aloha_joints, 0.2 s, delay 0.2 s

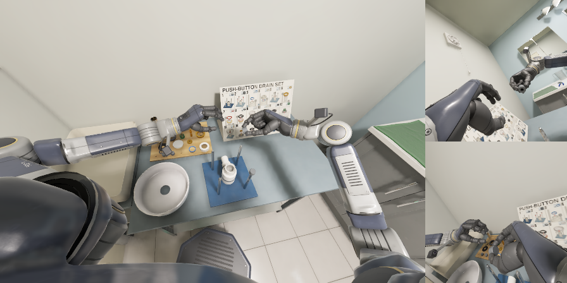R joints 48 48 -61 98 101 -62 19, 461 -22 307, -36 83 -42, 88 45 14, 6, tips 15 32 123, 16 62 124, 7 45 63, -10 43 56, -22 42 51. L joints 72 81 -112 108 38 28 40, 478 89 294, 42 -74 -52, -35 40 -85, 34, tips 15 -22 124, 24 -71 126, 6 -72 126, -10 -40 66, -22 -39 59. Torso joints 630. Base. Head 13 52. Camera 107 18 664, 60 14 -79, 23 -97 0
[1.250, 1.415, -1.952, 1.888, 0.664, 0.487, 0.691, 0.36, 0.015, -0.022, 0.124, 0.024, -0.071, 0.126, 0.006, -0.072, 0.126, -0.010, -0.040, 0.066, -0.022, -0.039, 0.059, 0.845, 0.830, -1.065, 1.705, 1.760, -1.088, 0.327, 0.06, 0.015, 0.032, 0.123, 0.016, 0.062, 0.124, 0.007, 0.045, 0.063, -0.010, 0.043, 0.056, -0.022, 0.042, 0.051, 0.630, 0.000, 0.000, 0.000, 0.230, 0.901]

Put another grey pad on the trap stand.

[1.178, 1.388, -1.936, 1.882, 0.693, 0.126, 0.640, 0.36, 0.015, -0.022, 0.124, 0.024, -0.071, 0.126, 0.006, -0.072, 0.126, -0.010, -0.040, 0.066, -0.021, -0.039, 0.059, 0.726, 1.083, -1.098, 1.644, 1.669, -1.188, 0.141, 0.00, 0.019, 0.056, 0.114, 0.020, 0.038, 0.114, 0.007, 0.045, 0.063, -0.010, 0.043, 0.055, -0.022, 0.042, 0.051, 0.629, 0.000, 0.000, 0.000, 0.230, 0.901]
